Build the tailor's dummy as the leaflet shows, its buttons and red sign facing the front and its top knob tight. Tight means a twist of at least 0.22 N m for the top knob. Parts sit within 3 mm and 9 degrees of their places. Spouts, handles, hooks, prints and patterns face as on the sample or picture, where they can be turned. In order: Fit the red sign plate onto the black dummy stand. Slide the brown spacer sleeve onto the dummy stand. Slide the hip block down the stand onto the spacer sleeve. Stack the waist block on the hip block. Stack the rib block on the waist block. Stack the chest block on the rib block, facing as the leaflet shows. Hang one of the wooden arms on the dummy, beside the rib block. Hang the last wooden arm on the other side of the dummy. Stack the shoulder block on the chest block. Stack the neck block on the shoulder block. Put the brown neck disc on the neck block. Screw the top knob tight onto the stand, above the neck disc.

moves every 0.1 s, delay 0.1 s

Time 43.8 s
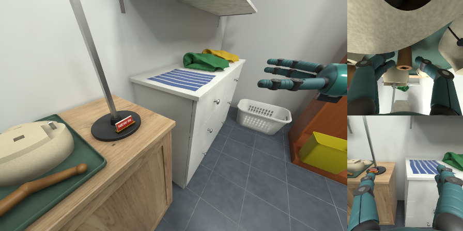C535 R561522327420504560560491580126t500425646i512574647m488574647e642496229 L385559265534581548418500558043t500531646i512470647m488470647e386479172 E462534

hold
Lt500495500i500505500m500505500
hold
L500500500t500495500i500505500m500505500
Lt500495500i500505500m500505500
Lt500495500i500505500m500505500
Lt500495500i500505500m500505500
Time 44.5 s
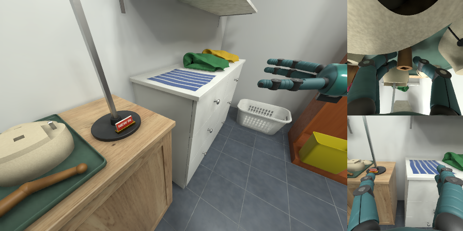C535 R561522327420504560560491580126t500425646i512574647m488574647e642496229 L385559265534581548418500558032t500525646i512476647m488476647e386479172 E462534

Lt500495500i500505500m500505500
Lt500498500i500501500m500501500
Lt500487495i500509497m500509497
Lt500475489i500519493m500518493
Lt500468483i500525489m500525489
hold
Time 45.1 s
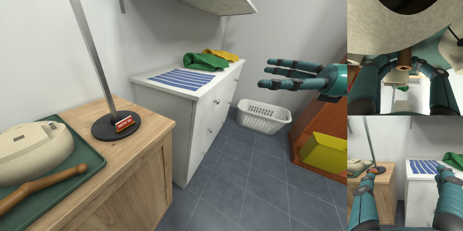C535 R561522327420504560560491580126t500425646i512574647m488574647e642496229 L385559265534581548418500558024t500521645i512479647m488480646e386479172 E462534

Li500526489m500525489
hold
hold
L500497500
L501493500
L504486501500499500500
